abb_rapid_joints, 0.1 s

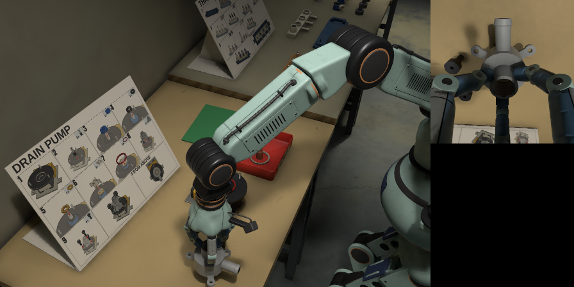R joints -61 48 67 -8 61 -4, 299 554 110, 1 1 -100, 37 93 1, 29, tips 0 -20 146, 20 12 146, -20 12 146. Torso joints 272. Base. Camera -73 1094 976, 42 -63 -65, -83 -56 1
MoveAbsJ [-60.5,48.4,66.7,-8.2,60.8,-4.2], vmax, fine, tool0;
g_MoveTo 28.9;
Set_thumb [0.0,-20.4,146.1];
Set_index [20.4,11.5,145.9];
Set_middle [-20.3,11.8,146.2];
Set_torso [272.4];
Set_base [0.0,0.0,0.0];

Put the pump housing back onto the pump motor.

MoveAbsJ [-59.1,44.0,69.5,-7.9,62.3,-5.9], vmax, fine, tool0;
g_MoveTo 14.2;
Set_thumb [0.0,-7.4,140.1];
Set_index [3.9,2.6,137.7];
Set_middle [-3.0,1.8,137.2];
Set_base [-0.1,-0.1,0.0];
